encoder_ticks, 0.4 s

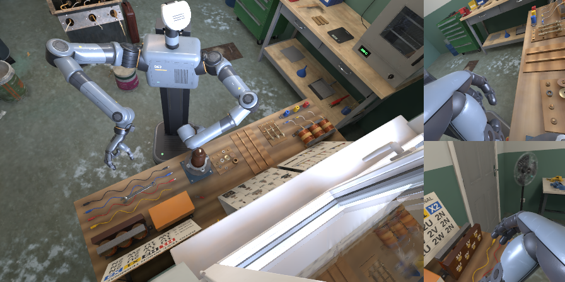R joints 112 82 -113 123 -132 63 -28, 578 -214 324, 55 34 -76, 52 -86 -1, 72, tips 17 2 124, 28 91 125, 6 91 124, -13 40 66. L joints 80 54 -97 104 -79 98 41, 365 170 177, 10 16 -98, 90 -44 2, 11, tips 17 -27 107, 26 -66 109, 6 -44 75, -13 -40 67. Torso joints 745. Base. Camera 987 66 1344, -46 13 -88, 4 99 12
3321,2977,757,3448,551,2760,1734,72,17,2,124,28,91,125,6,91,124,-13,40,66,2957,2667,948,3233,1152,3162,2518,11,17,-27,107,26,-66,109,6,-44,75,-13,-40,67,745,0,0,2048

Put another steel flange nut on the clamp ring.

3321,2977,757,3448,551,2760,1735,72,17,3,124,27,91,125,6,91,124,-13,40,66,2921,2776,963,3258,1217,3126,2608,12,17,-27,107,25,-65,109,6,-44,75,-13,-40,66,745,0,0,2048
